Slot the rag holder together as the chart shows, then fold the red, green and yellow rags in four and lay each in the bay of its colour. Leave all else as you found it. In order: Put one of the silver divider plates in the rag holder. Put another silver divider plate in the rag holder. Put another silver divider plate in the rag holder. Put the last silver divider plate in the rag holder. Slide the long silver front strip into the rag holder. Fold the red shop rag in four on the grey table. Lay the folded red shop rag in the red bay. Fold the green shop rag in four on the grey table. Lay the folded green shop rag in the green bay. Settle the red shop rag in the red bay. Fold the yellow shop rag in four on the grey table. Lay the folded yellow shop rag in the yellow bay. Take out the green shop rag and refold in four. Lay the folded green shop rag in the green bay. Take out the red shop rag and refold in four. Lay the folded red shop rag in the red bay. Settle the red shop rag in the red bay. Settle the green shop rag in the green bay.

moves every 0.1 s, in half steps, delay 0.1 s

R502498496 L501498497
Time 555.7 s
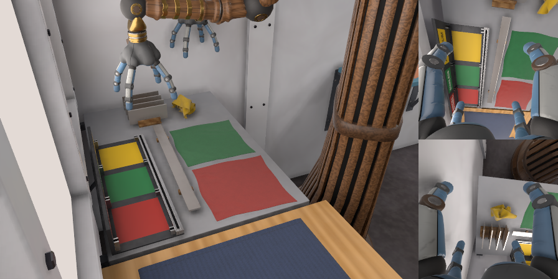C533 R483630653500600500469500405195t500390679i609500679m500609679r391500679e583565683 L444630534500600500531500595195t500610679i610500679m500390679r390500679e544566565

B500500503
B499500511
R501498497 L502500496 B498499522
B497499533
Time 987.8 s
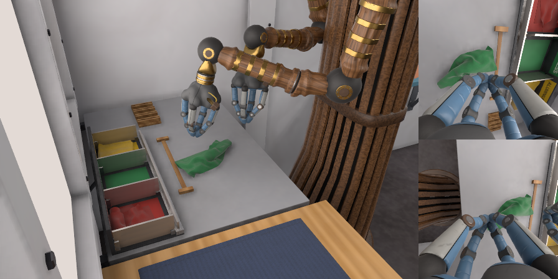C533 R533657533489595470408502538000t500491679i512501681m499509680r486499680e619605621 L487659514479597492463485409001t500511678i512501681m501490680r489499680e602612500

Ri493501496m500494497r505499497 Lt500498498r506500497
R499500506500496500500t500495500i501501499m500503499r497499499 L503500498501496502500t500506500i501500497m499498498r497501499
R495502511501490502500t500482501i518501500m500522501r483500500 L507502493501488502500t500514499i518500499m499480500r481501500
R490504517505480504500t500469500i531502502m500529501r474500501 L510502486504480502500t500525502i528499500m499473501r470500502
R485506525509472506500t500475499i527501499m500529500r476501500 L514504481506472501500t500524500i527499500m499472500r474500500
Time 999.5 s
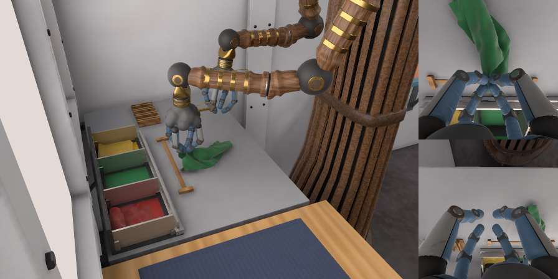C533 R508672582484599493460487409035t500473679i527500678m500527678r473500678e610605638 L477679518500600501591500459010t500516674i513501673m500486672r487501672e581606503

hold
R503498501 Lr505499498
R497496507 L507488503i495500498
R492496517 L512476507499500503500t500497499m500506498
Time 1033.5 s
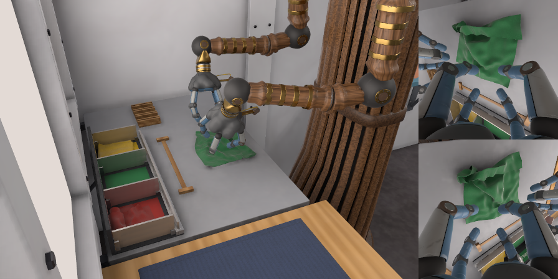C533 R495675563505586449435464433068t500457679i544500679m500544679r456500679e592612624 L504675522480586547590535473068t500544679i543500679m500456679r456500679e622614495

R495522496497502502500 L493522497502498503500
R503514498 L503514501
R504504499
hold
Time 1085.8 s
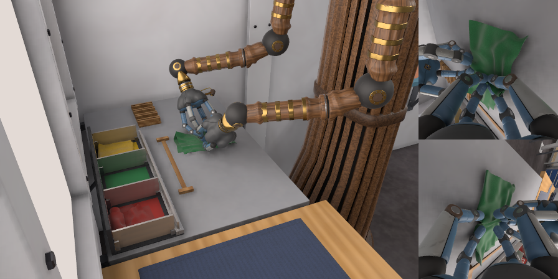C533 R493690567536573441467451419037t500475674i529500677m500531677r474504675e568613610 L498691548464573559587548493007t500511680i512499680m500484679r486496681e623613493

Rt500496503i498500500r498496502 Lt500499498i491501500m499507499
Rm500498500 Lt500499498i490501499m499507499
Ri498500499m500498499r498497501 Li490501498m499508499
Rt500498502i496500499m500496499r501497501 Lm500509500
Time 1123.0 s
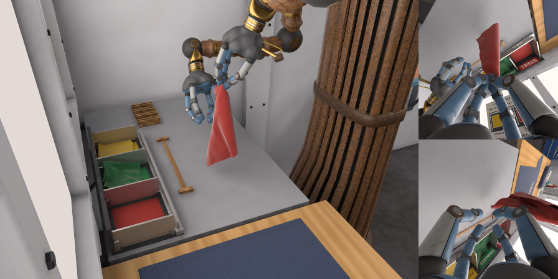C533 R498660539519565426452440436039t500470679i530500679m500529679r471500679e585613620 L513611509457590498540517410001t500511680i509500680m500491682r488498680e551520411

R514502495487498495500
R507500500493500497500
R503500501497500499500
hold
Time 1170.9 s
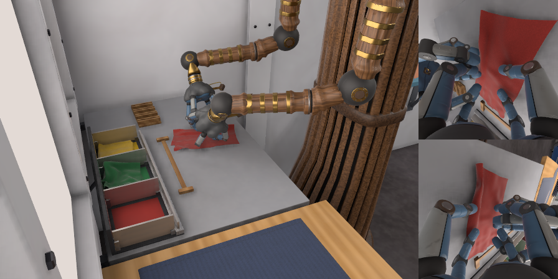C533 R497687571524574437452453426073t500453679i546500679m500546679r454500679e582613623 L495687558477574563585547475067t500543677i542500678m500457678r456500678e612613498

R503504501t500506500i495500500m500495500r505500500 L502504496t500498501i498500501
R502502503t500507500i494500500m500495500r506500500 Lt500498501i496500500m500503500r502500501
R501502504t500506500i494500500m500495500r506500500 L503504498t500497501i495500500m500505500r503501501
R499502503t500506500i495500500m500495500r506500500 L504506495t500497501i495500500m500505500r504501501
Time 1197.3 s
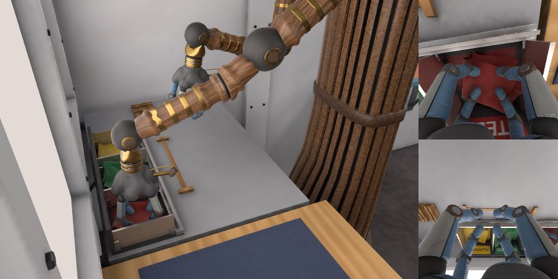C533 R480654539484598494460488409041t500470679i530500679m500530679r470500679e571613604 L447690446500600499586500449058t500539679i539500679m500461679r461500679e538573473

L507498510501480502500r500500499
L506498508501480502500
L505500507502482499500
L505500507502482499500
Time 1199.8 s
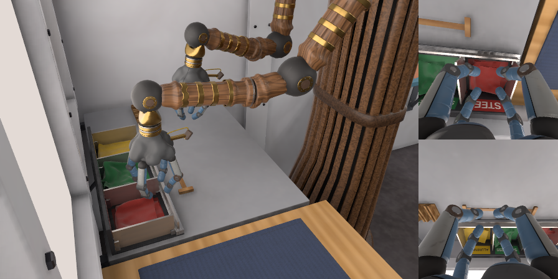C533 R479654539484599494460488409041t500470679i530500679m500530679r470500679e571613604 L465665453495600498594504467058t500538679i538500678m500461679r461501679e572602486

L603476527499506506500
L603476527498506504500
L601478528496506505500
L601478528497506507500
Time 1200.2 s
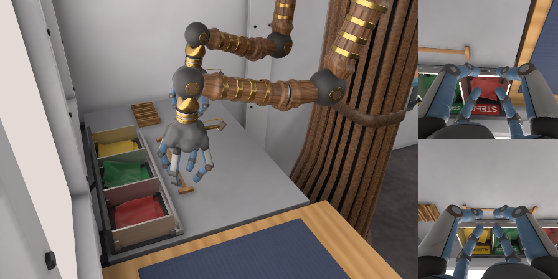C533 R480654539484599494460488409041t500470679i530500679m500530679r470500679e571613604 L487659459489599495592508463058t500538679i538500678m500461679r461501679e596611491

L595480525499504506500
L582482521498504504500
L559486515
L536492510498502501500
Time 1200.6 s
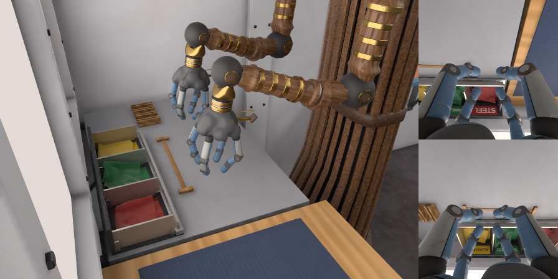C533 R480654539484598494460488409041t500470679i530500679m500530679r470500679e571613604 L505655464484599494591512459058t500538679i538500678m500461679r461501679e615613495

L516496506
hold
hold
hold
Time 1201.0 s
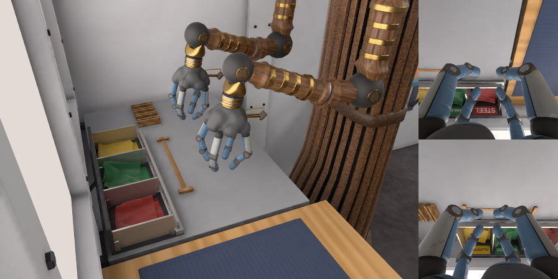C533 R479654539484599494460488409041t500470679i530500679m500530679r470500679e571613604 L508654465484598493590512459058t500538679i538500678m500461679r461501679e617614495

hold
hold
L500500500
L498502501
hold
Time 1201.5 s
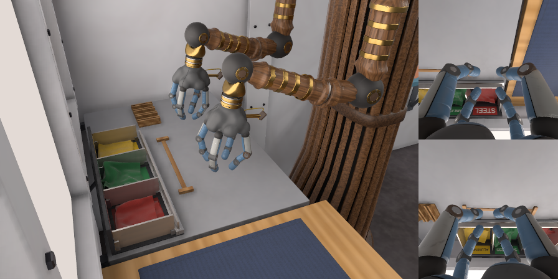C533 R480654539484598494460488409041t500470679i530500679m500530679r470500679e571613604 L508655465484598493590512459058t500538679i538500678m500461679r461501679e616614495

hold
hold
R493500493
R482502484
R466506468
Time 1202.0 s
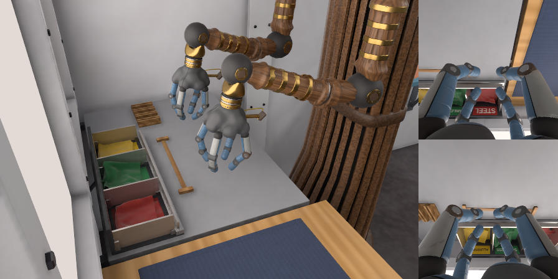C533 R478654538484598494460488409041t500470679i530500679m500530679r470500679e569613602 L508655465484598493590512459058t500538679i538500678m500461679r461501679e616614495

R451512453
R438514441
R430514436e444480432
R428512433499500503500e443474427
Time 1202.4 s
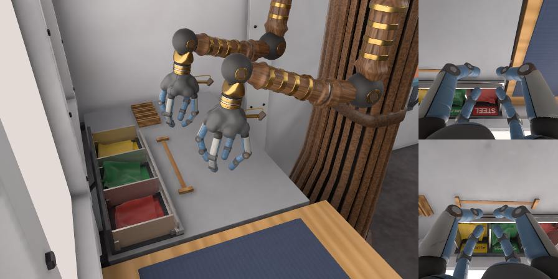C533 R466658527484599494460488409041t500470679i530500679m500530679r470500679e558610589 L508655465484598493590512459058t500538679i538500678m500461679r461501679e616613495

R429512432
R429514435
R427514436
R426514434498500504500
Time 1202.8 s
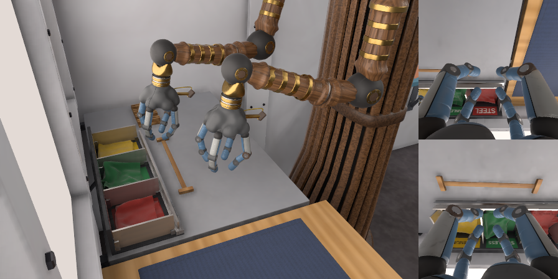C533 R450661512484599495460489409041t500470679i530500679m500530679r470500679e544602574 L508655465484598493590512459058t500538679i538500678m500461679r461501679e617613495

R429514435
R429522439
R434534443
R450556459
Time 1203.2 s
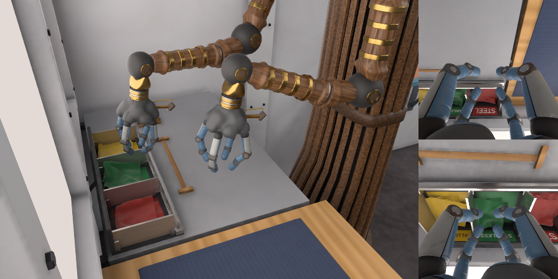C533 R434667497484599495460488409041t500470679i530500679m500530679r470500679e528589561 L508655465484598493590512459058t500538679i538500678m500461679r461501679e617613495

R466572479
R483568492
R490550500
R497538502
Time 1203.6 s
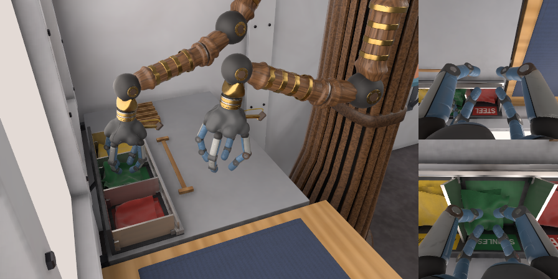C533 R427681492483598495460488409041t500470678i530500679m500530679r470500679e519580556 L508655465484598493590512459058t500538679i538500678m500461679r461501679e617613495

R502530503
R502524503
R502518503
R502508503498500501500
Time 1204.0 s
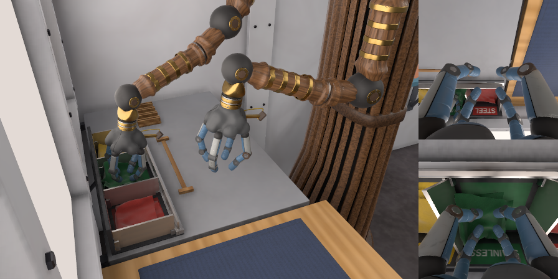C533 R427688492483598494460488409041t500470678i530500679m500530679r470500679e515576554 L508655465484598493590512459058t500538679i538500678m500461679r461501679e617613495

hold
hold
hold
hold
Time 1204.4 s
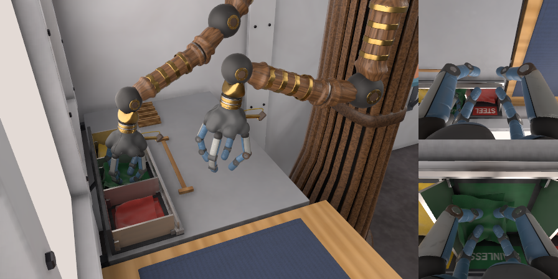C533 R427689492482598494460487409041t500470678i530500679m500530679r470500679e515576555 L508655465484598493590512459058t500538679i538500678m500461679r461501679e617613495

R502496503
R503494505
hold
hold
hold
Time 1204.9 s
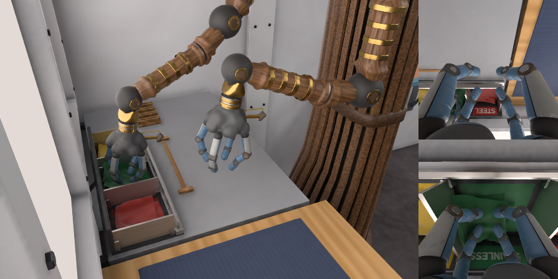C533 R427688492483598494460487409041t500470678i530500679m500530679r470500679e516577555 L508655465484598493590512459058t500538679i538500678m500461679r461501679e617613495

hold
R502498503
R502500503
R502500503
R502500503
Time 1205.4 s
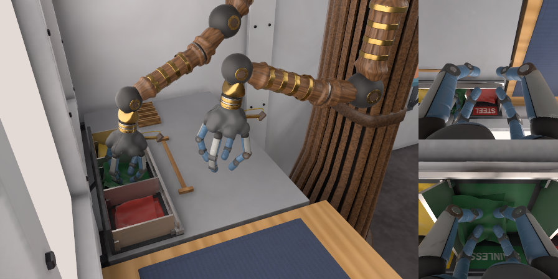C533 R427689492483598494460487409041t500470678i530500679m500530679r470500679e515576555 L508655465484598493590512459058t500538679i538500678m500461679r461501679e617613495

R502500503
R504500502
R508500502
R511500498
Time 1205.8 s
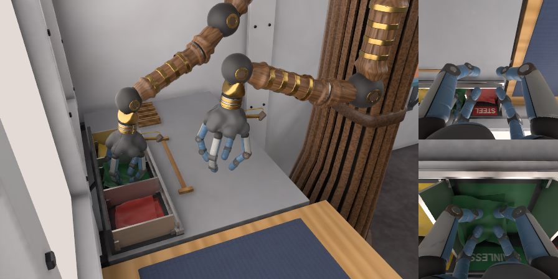C533 R427689492483598494460487409041t500470678i529500679m500530679r470500679e514575554 L508655465484598493590512459058t500538679i538500678m500461679r461501679e617613495

R514502495
R517502496t500500501
R517502496t500500501
R518502495t500500501
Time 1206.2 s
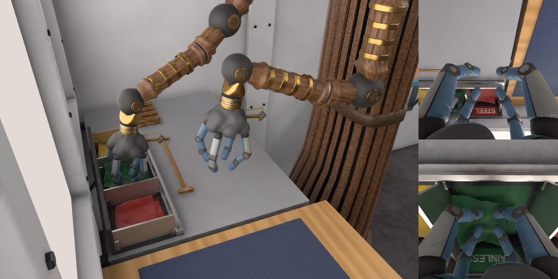C533 R429690491482598494460487409039t500471678i528500678m500530679r470500679e516576554 L508655465484598493590512459058t500538679i538500678m500461679r461501679e617613495

R518502495i503500501
R518502495
R518502495t500498501i504500501
R518502495
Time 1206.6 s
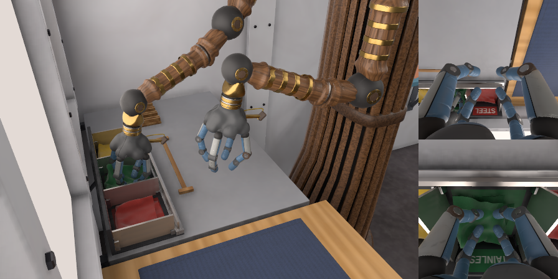C533 R431690489482598494460487409038t500472679i528500678m500530679r470500679e519578554 L508655465484598493590512459058t500538679i538500678m500461679r461501679e617613495

R517504493t500497501
R518504495
R517504496i504500502
R515504497t500497501
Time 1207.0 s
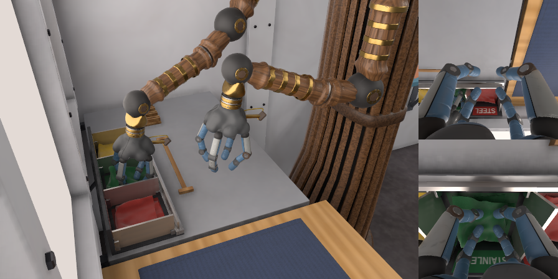C533 R434690487482598494460487409039t500472678i529500678m500530679r470500679e521580553 L508655465484598493590512459058t500538679i538500678m500461679r461501679e617613495

hold
hold
Rt500497501
hold
R502496503i504499502
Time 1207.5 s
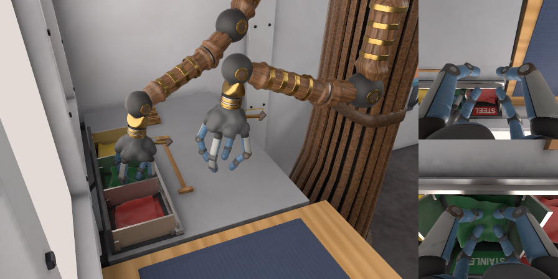C533 R435690486482598494460487409040t500471678i529500678m500530679r470500679e521580553 L508655465484598493590512459058t500538679i538500678m500461679r461501679e617613495

R503486505t500496502
R506474505i504499502
R508448509t500501500i499500500
R509424516t500500499i500500499m500502500r498500500
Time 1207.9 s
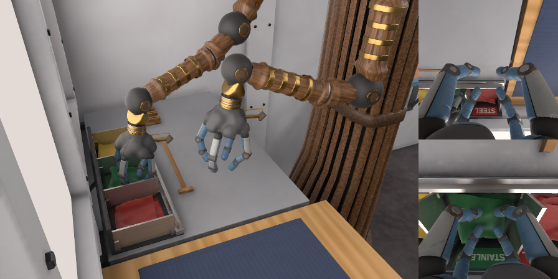C533 R436684487482598493461487409043t500467680i533500680m500530679r470500679e526585556 L508655465484598493590512459058t500538679i538500678m500461679r461501679e617613495

R518416529
R530418540
R547436555
R561460572
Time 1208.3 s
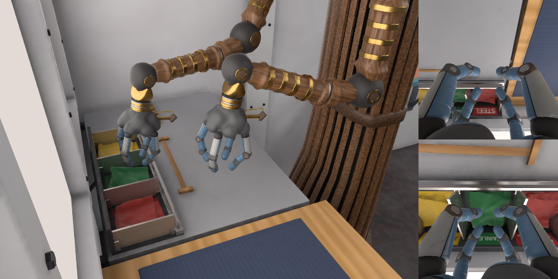C533 R442667495482598493461486409045t500467679i532500679m500532679r468500679e537596565 L508655465484598493590512459058t500538679i538500678m500461679r461501679e617613495

R571476582
R572480584
R572480584501502497500
R574482583
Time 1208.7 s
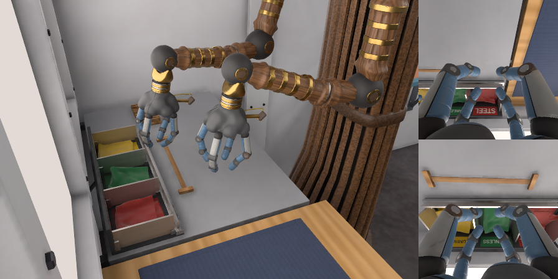C533 R457661513482598493460486409045t500467679i532500679m500532679r468500679e552607582 L508655465484598493590512459058t500538679i538500678m500461679r461501679e617613495

R574482583502500496500
R574482583
R569482579
R564482572
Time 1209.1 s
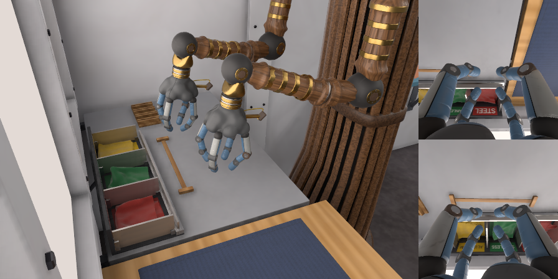C533 R472657531483598493460486409045t500467679i533500679m500532679r468500679e565612597 L508655465484598493590512459058t500538679i538500678m500461679r461501679e616613495

R549486558
R533492538
R516498520
hold
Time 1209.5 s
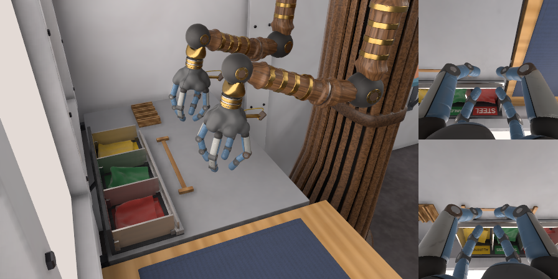C533 R480655540483598493460487409045t500467679i532500679m500532679r468500679e572613605 L508655465484598493590512459058t500538679i538500678m500461679r461501679e616613495

R501500502
R503498501
Lt500499500m500501500r502499500
L496498505501500502500t500495500i496500500m500505500r506499500
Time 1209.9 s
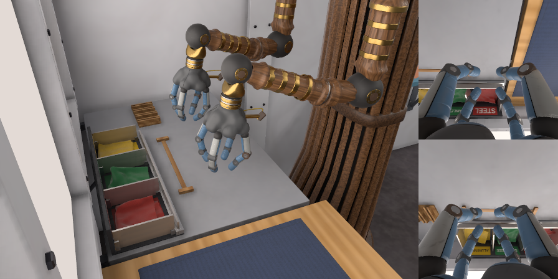C533 R480655540484598494460487409045t500467679i532500679m500532679r468500679e572613605 L508655465484598493590512459057t500538679i538500678m500461679r461500679e616613495

L486500507502502503500
L466504514502504506500t500495500i496500500m500505500r506500499
L444506521502506511500t500495500i496500500m500505500r506500499
L425506529503508515500t500495500i496500500m500505500r505500500
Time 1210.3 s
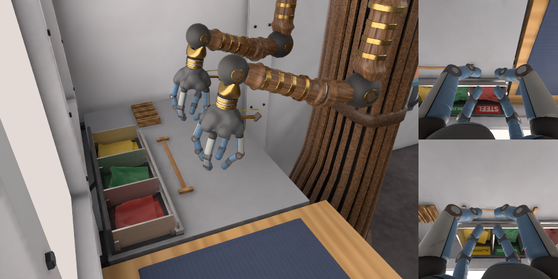C533 R480655540484598494460487409045t500467679i533500679m500532679r468500679e572613605 L500656468479598495589517457045t500532679i534500679m500467679r468500679e612613494

L414508534504508519500t500495500i496500500m500505500r504500500
L409508538504508519500t500495500i496500500m500505500r504500500
L408508536505508521500t500495500i496500500m500505500r505500500
L407508537505508521500t500495500i496500500m500505500r505500500
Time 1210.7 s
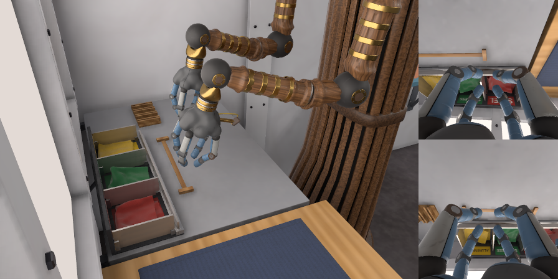C533 R480655540484598494460487409045t500467679i533500679m500532679r468500679e572613605 L479658475467594500583529452033t500526679i530500679m500473679r473500679e604612494

L407508537505510521500t500495500i495500500m500505500r505500500
L407508537506510520500t500495500i495500500m500505500r505500500
L408508536505508521500t500495500i495500500m500505500r505500500
L408508536505508521500t500495500i495500500m500505500r505500500
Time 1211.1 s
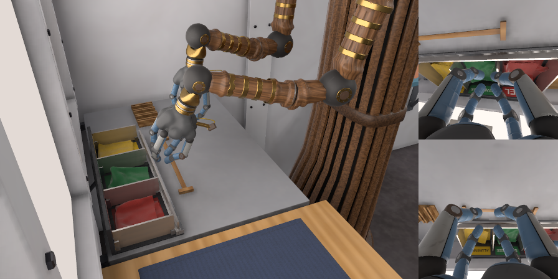C533 R480655540484598494460487409045t500467679i532500679m500532679r468500679e572613605 L458660483454589506575542448022t500520679i524500679m500478679r479500679e593610493

L408508536505510521500t500495500i495500500m500506500r505500500
L408508536505510521500t500495500i495500500m500506500r506500500
L408508536505508521500t500495500i495500500m500506500r506500500
L410520532505508518500i495500500m500505500
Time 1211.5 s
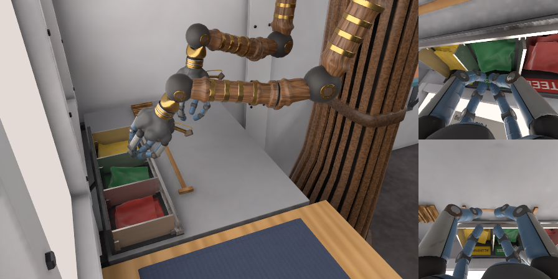C533 R480655540483598494460487409045t500467679i533500679m500532679r468500679e572613605 L436663491443581512564553444009t500513679i519500679m500485680r485500679e581606492

L417536528504506517500i495500500
L436552517502504511500i494500499m500502499r502500499
L457562508502502506500
L475556503
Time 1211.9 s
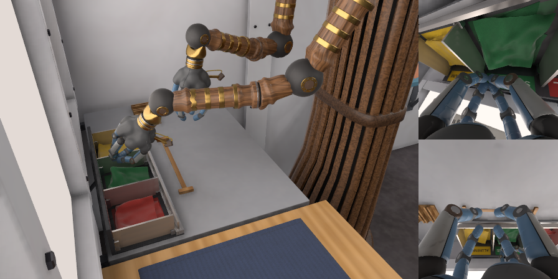C533 R480655540484598494460487409045t500467679i533500679m500532679r468500679e572613605 L421674495438577516558559443005t500512679i514500679m500487679r487500679e567600491

L488542501i498500500
L496532501
L497528502
L497528502
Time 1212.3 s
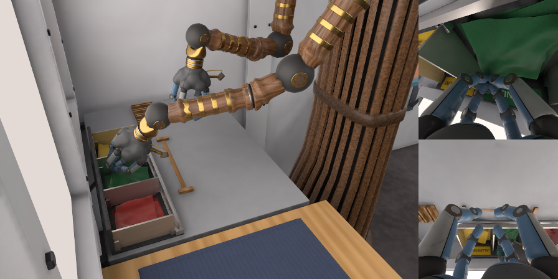C533 R480655540483598494460487409045t500467679i533500679m500532679r468500679e572613605 L419682495437576516558559444005t500512679i513500680m500487679r487500679e562597491

L497526502
L498522501
L501520502
L500512500
